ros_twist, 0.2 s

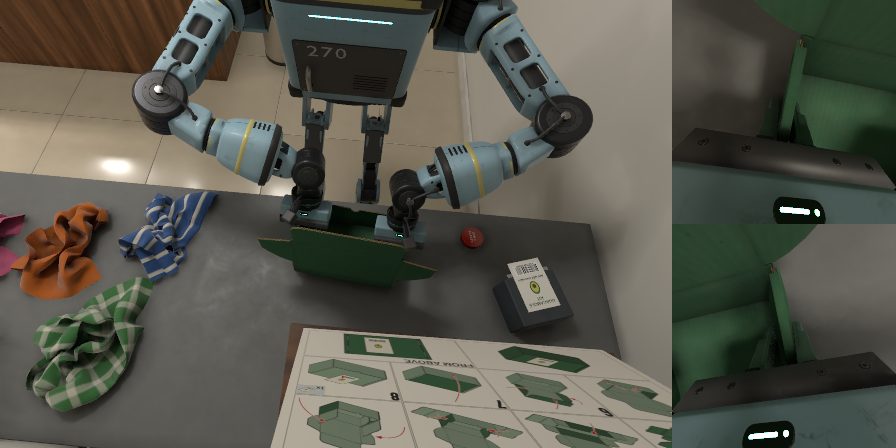R 497 -62 37, 46 -3 -89, -8 -100 -1, 24. L 517 162 25, 44 4 -90, -9 -99 -9, 15. Base. Camera 858 29 896, -44 -2 -90, -10 99 3

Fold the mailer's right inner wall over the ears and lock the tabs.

right_twist: {linear: {x: 0.002, y: -0.002, z: 0.019}, angular: {x: 0.00, y: 0.00, z: 0.00}}
right_gripper: {position: 0.014}
left_twist: {linear: {x: 0.000, y: 0.000, z: 0.000}, angular: {x: 0.00, y: 0.00, z: 0.00}}
left_gripper: {position: 0.013}
cmd_vel: {linear: {x: 0.000, y: 0.000}, angular: {z: 0.00}}
